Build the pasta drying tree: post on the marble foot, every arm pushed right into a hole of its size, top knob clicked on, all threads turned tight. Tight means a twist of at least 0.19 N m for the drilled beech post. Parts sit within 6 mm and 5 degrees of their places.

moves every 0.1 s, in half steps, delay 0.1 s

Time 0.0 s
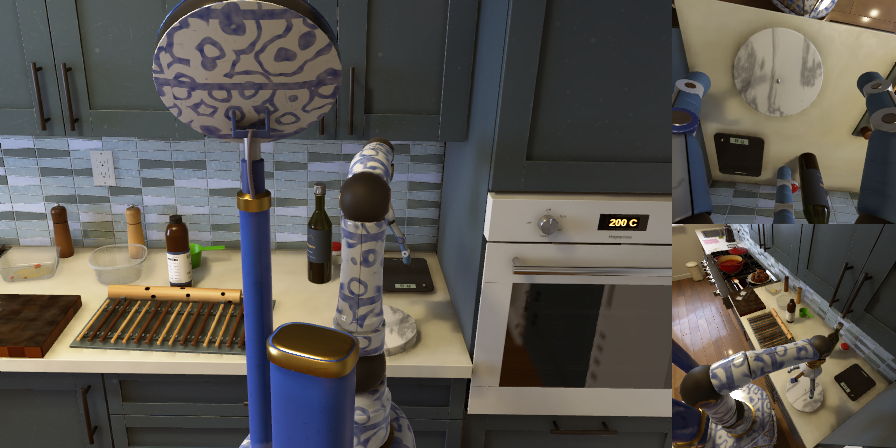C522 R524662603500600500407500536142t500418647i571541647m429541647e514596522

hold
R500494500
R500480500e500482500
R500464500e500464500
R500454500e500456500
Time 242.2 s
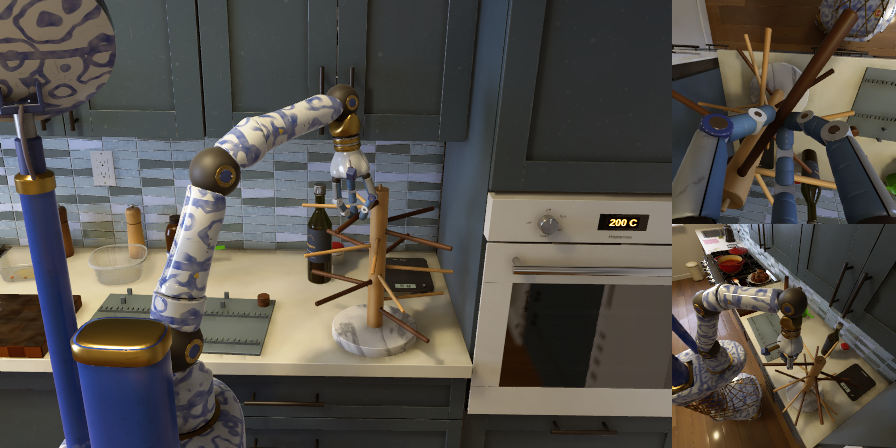C522 R512629585513599494412514546008t500482647i504506646m491506645e443591539

R509496510500498500500t500509496i493492495m507495497
R515494520500496500500t500511495i491491493m508494495
R518498530m508494495
R513500530i491491493
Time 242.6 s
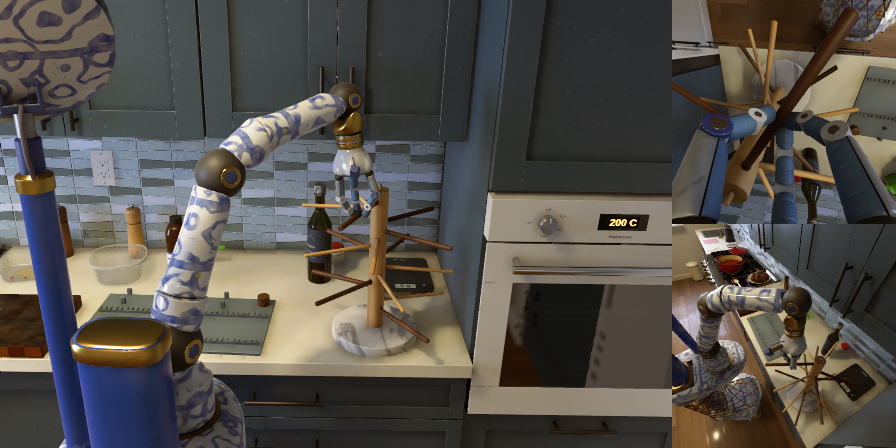C522 R514629589512599494412514544007t500482647i504505646m492505644e446593543

R503498523504512502500
R488498517506526507500
R479498517507536509500
R480500522509542510500
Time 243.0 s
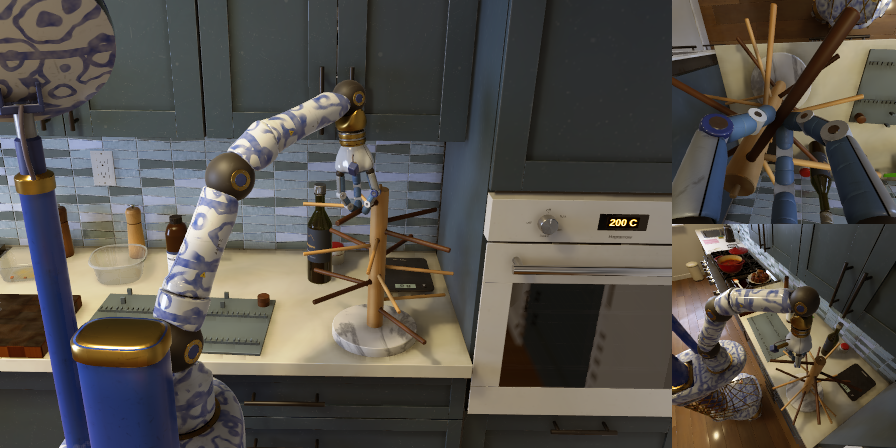C522 R512629594507600495422508562007t500482647i504505646m492505644e449596547

R481500524510546511500
R481498524513546510500
R484500528513544510500
R485500529514544508500
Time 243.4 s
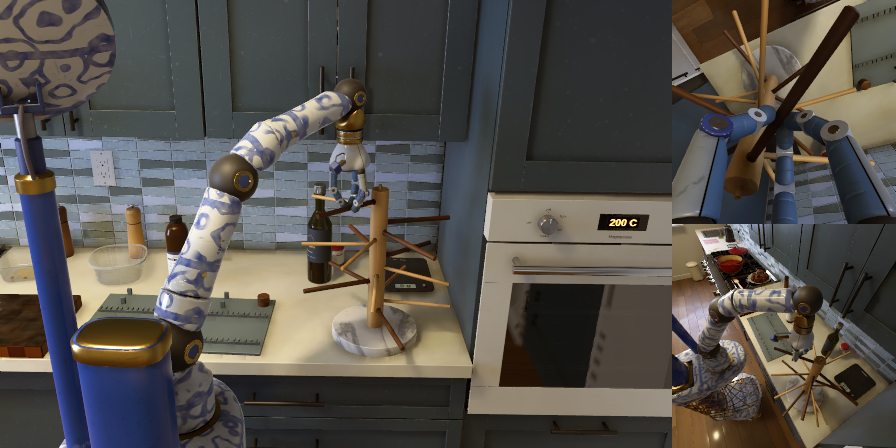C522 R508628599500600502444498583007t500482647i504505646m492505644e450597549

R492500529514544508500
R494498530515544506500
R499500532515546505500
R502500531515544505500
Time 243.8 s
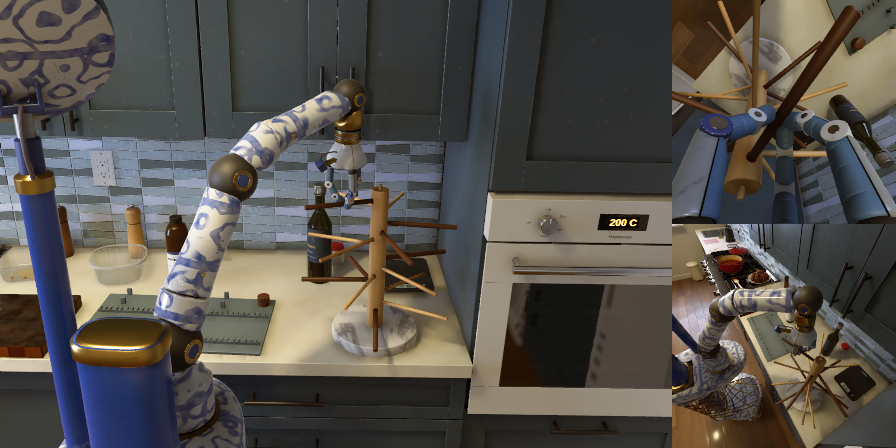C522 R506628606498599512474487596007t500482647i504505646m493505644e449596549

R506500527514540502500
R506498520511532500500i490492493
R505498513506518501500t500508496i495495496m503497498
Rt500502498i505501499m496502501
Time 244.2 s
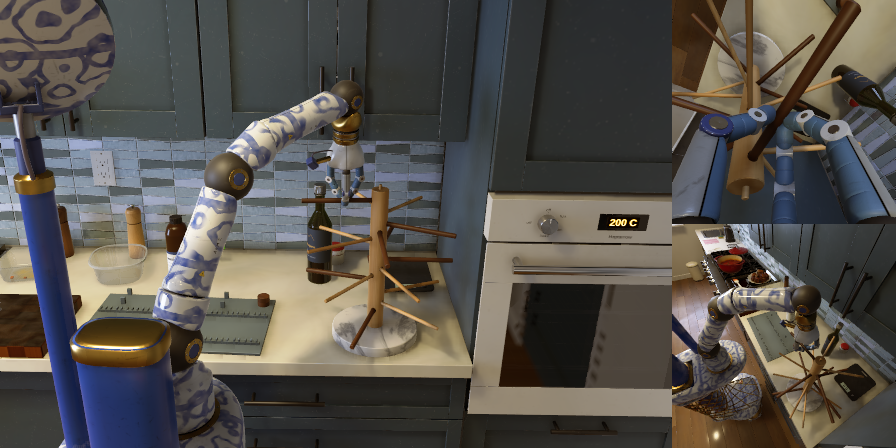C522 R506628610500598520497480598006t500482647i505505646m493505644e448596549

Rt500499500i511504501m491505503
R503500497501500498500t500498500i512505501
Rt500497501i512504502m492504502
Ri506502501m497501501
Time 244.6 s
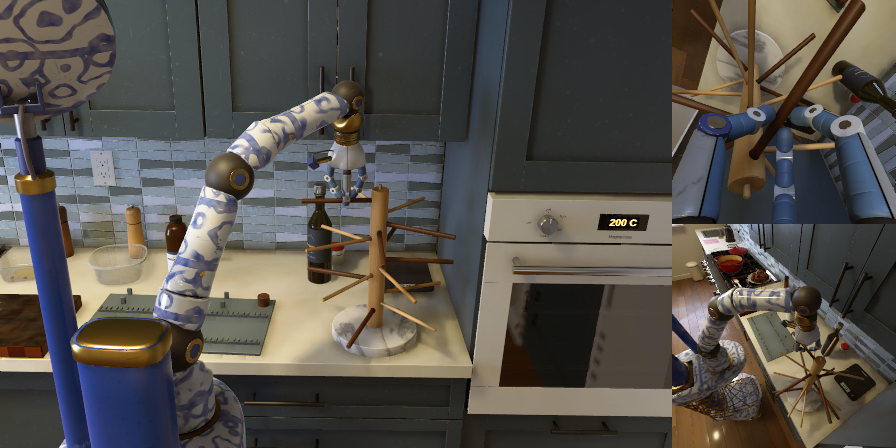C522 R507628610501598520497480598021t500481646i516509646m485510647e448596548

Rt500499500i501501500
R498498499t500498500i501501500m497501500
R497488497t500492500i506504500m493504500
R492474494t500489500i509505500m490506500
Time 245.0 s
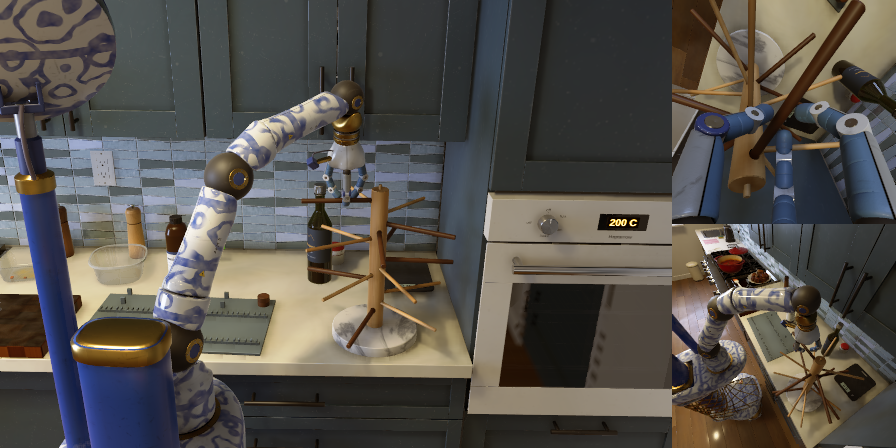C522 R506627610501598520497480598029t500477647i519511647m481511647e448596548

R475466491501500503500
R458464491
R452468490t500499500
R457478494
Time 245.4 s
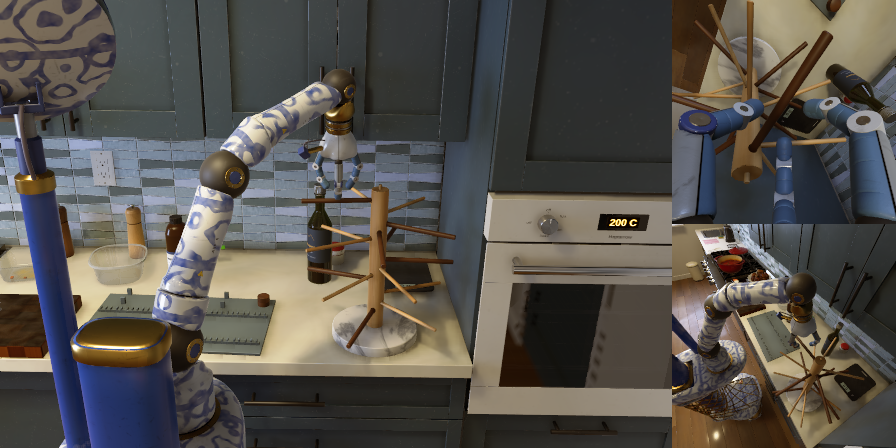C522 R499620608500598521497479598046t500469647i527515647m473516647e444593545

R475490498
R492496499
hold
hold
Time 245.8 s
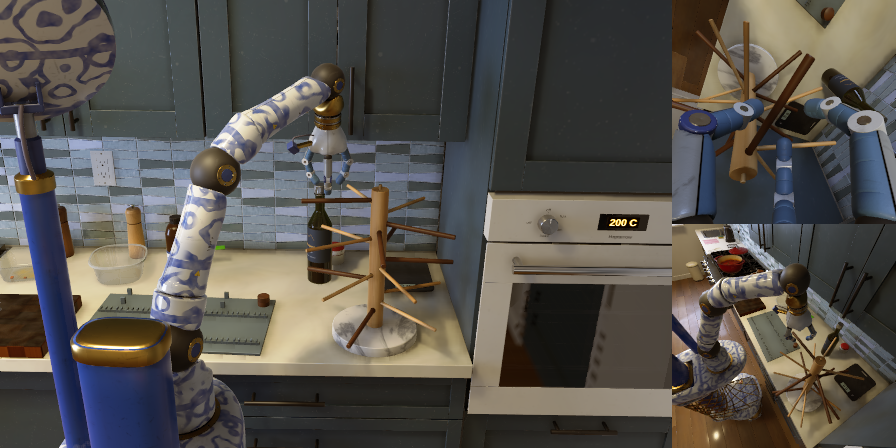C522 R496619608500598521497479598046t500469647i527515647m473516647e442592544

R478506532501496498500
R455514563502490496500
R436526588503482493500
R427538593505478489500
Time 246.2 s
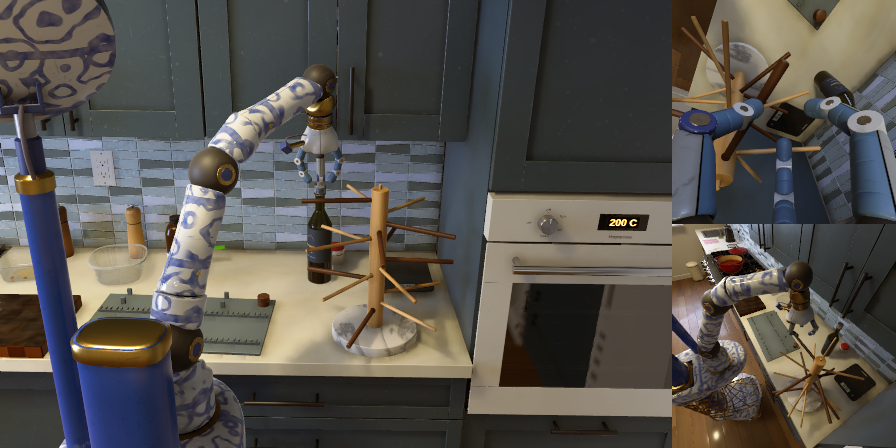C522 R488622619501598522490478597046t500469647i527515647m473516647e440593547

R423554587505474489500
R423568578507470488500
R428586565508466486500
R431600548508466486500
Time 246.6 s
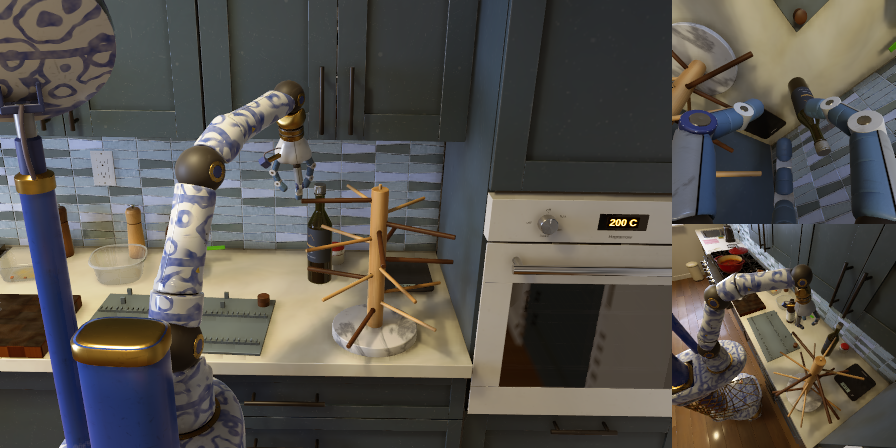C522 R470639637505596527464477590046t500469647i527515647m473516647e432592548

R440610528506466485500
R447618512506466485500
R455622498508466486500
R460626487508468486500
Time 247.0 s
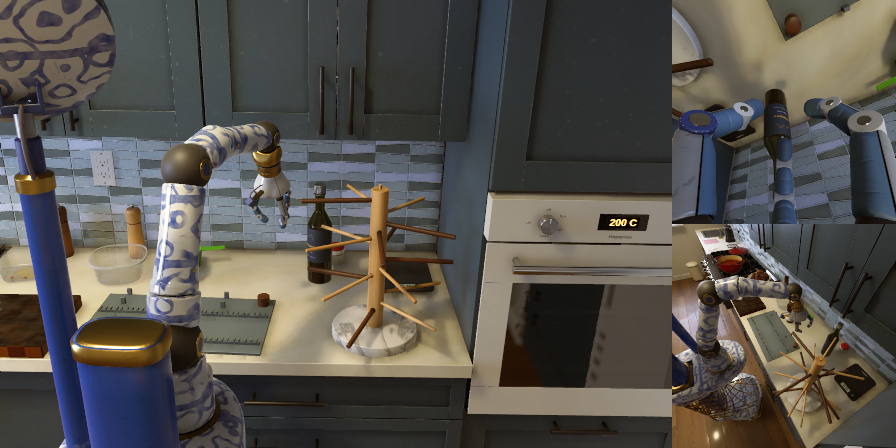C522 R460661640507594532443477579046t500469647i527515647m473516647e428590543

R462628481506470487500
R465626480505474489500
R466628483504480491500
R471624487502484494500
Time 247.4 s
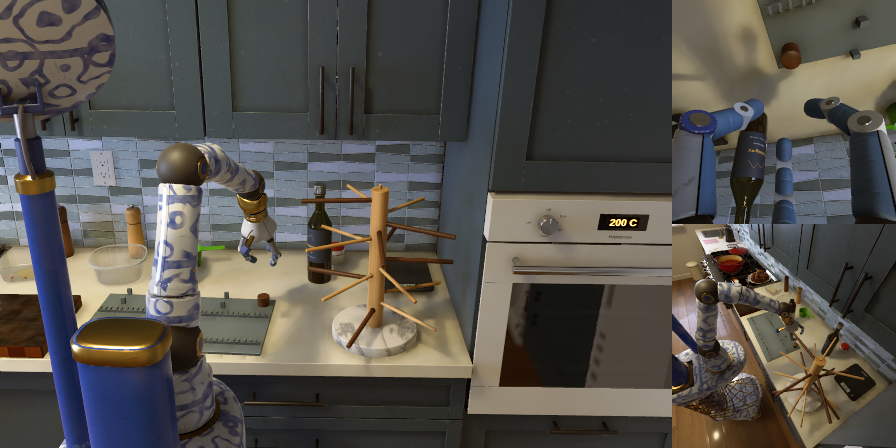C522 R452689637508592537428480566046t500469647i527515647m473516647e427590545

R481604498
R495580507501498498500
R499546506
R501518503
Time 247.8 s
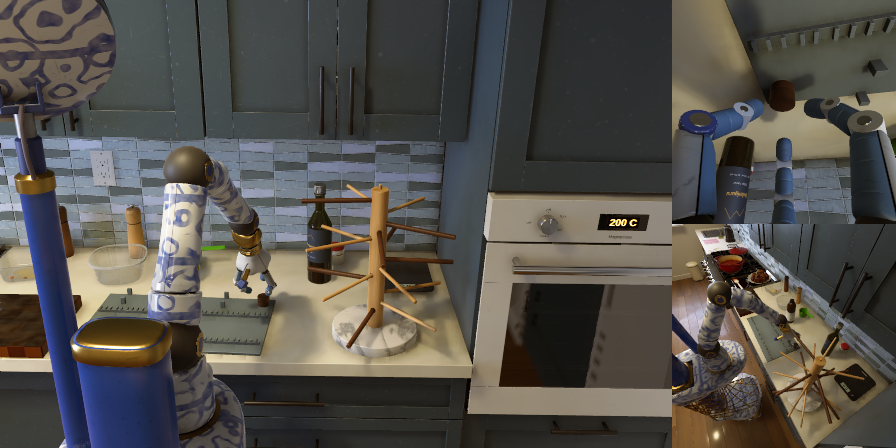C522 R449706637508592538425481563046t500469647i527515647m473516647e428594553

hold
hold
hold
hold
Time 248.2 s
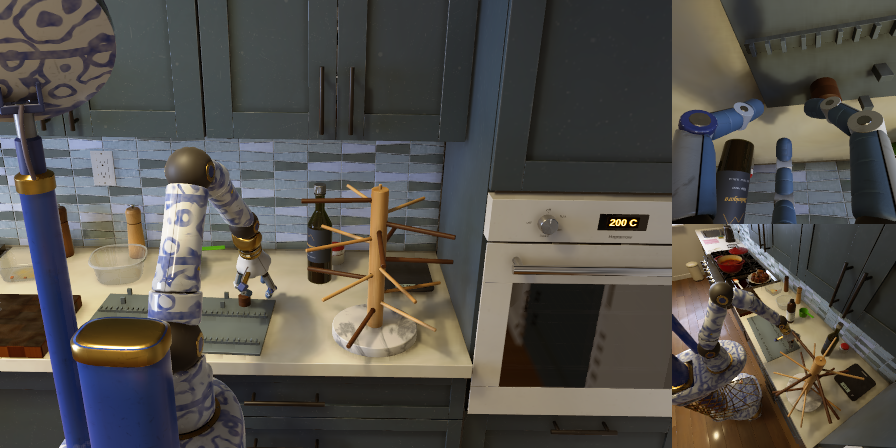C522 R449706637508592538425481563046t500469647i527515647m473516647e428594554

R480498500500496500500
R461498500500494500500
R447502501500490500500e477498497
R449508502500488500500e480502502
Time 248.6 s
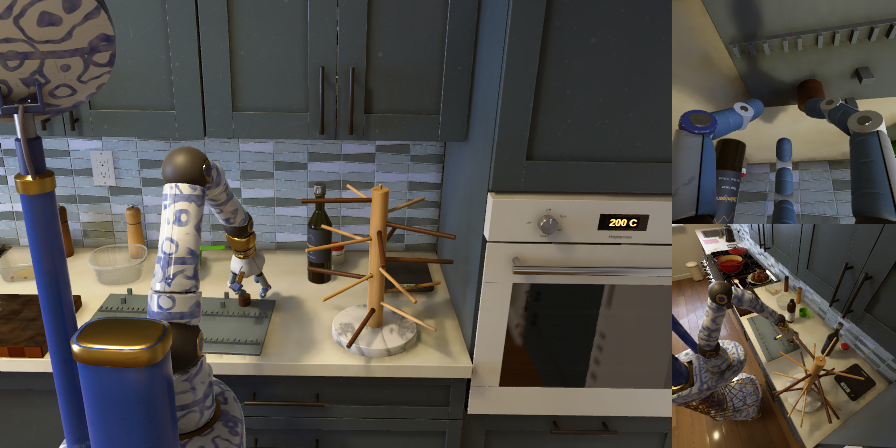C522 R442706637507592539422481560046t500469647i527515647m473516647e425594553

R465524511500490500500
R483540519500494500500
R496546520499496502500
R501542518t500503500i497499500m503498500
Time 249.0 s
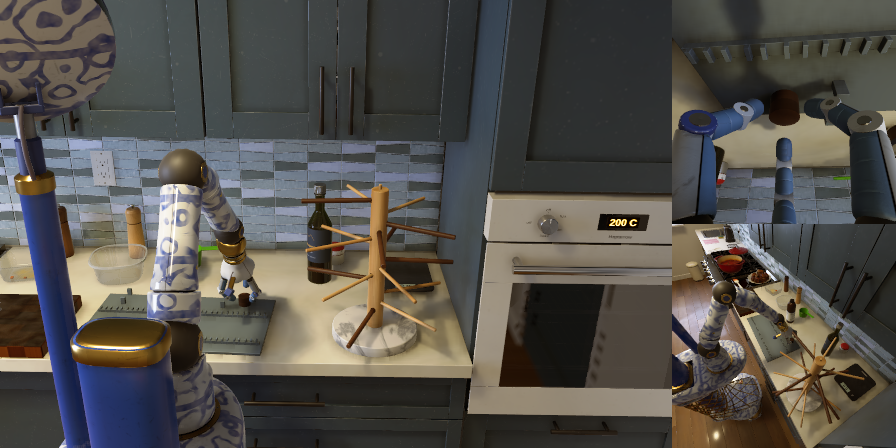C522 R437714641505592538419481556046t500469647i527515647m473516647e424598559

R502524510t500505500i496498500m505497500
Rt500505500i496498500
Rt500504500i496497500m505497499
Rt500504500i496497500m505497499
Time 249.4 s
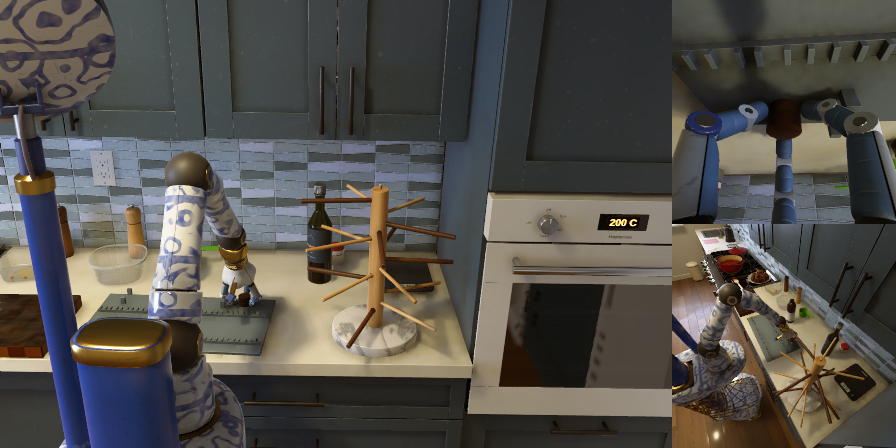C522 R438717642504592538419481555036t500475646i522513646m478513647e425599562

Rt500504500i496497500m505497500
Rt500499500i500499500m501500500
Rt500507497i490494495m510494495
Rt500515493i480488489m520488488
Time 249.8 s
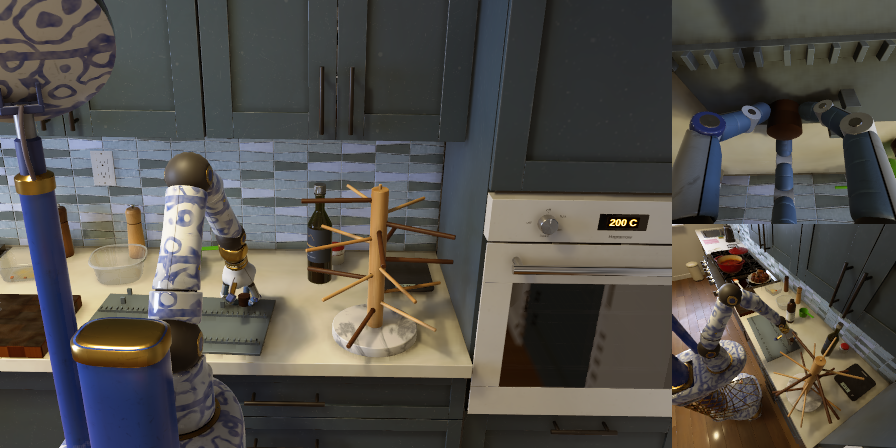C522 R438717642504592538419481555031t500477646i521512646m480512647e425599562

Rt500521490i474485484m526485484
Rt500514494i482489491m518490491
R500492500i483490491m516491492
R500476500
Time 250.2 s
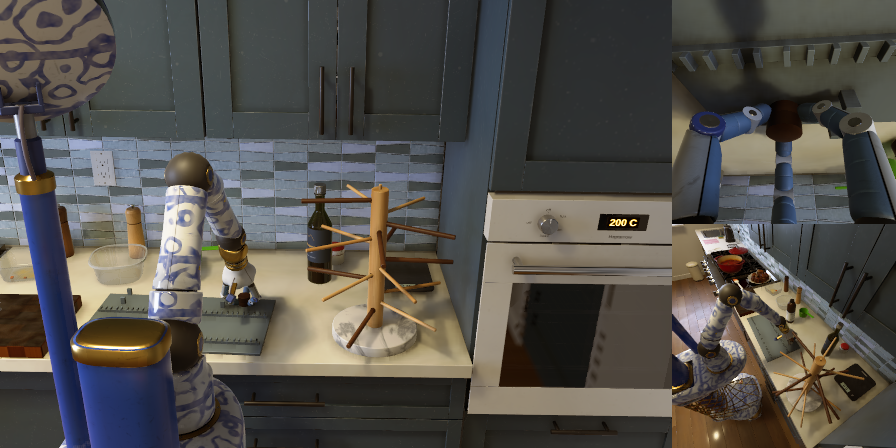C522 R438716642504592538419481555028t500478646i519511646m481510645e425599561

R501444498500504500500
R505414498500508500500
R514390493500512500500t500514494i482489490m518491491
R526378490500514500500t500516492i479488488m520489489
